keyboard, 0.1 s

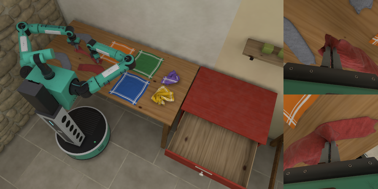R -458 1447 1249, 0 100 -1, 49 -1 -87, 3. L -676 1446 1418, 0 100 0, 99 0 -12, 4. Base. Camera 2385, -3 85 52, 100 4 0

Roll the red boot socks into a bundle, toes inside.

R> a1 x3 L> a1 x3 B -2 -15 0.0
